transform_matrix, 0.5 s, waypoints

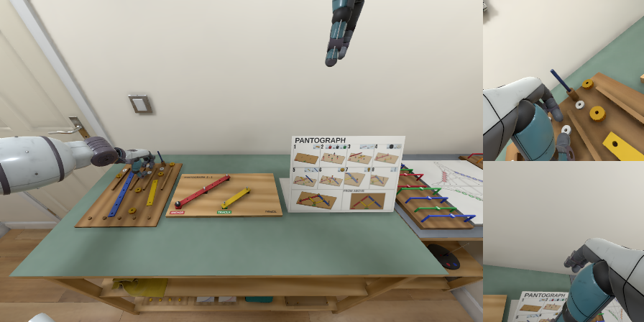R 689 -14 528, 0 0 -100, 99 -11 0, 119, tips 21 -14 152, 30 130 154, 6 130 155. L 601 675 18, 6 2 -100, -98 -20 -7, 12, tips 24 -35 133, 26 -81 135, 9 -55 92. Base. Camera 210 30 570, 72 27 -63, 35 -94 0
right matrix: 0.111 0.994 -0.001 0.689 0.994 -0.111 -0.003 -0.014 -0.003 -0.001 -1.000 0.528; gripper: 0.119; thumb: 0.021 -0.014 0.152; index: 0.030 0.130 0.154; middle: 0.006 0.130 0.155
left matrix: 0.201 -0.978 0.063 0.601 -0.979 -0.200 0.022 0.675 -0.009 -0.066 -0.998 0.018; gripper: 0.012; thumb: 0.024 -0.035 0.133; index: 0.026 -0.081 0.135; middle: 0.009 -0.055 0.092
base: 0.000 0.000 0.000

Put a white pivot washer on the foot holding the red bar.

right matrix: 0.108 0.994 0.000 0.689 0.994 -0.108 -0.003 -0.014 -0.003 0.001 -1.000 0.528
left matrix: 0.201 -0.978 0.059 0.602 -0.979 -0.199 0.031 0.673 -0.019 -0.064 -0.998 0.007; gripper: 0.009; thumb: 0.024 -0.037 0.132; index: 0.026 -0.079 0.135; middle: 0.008 -0.055 0.093
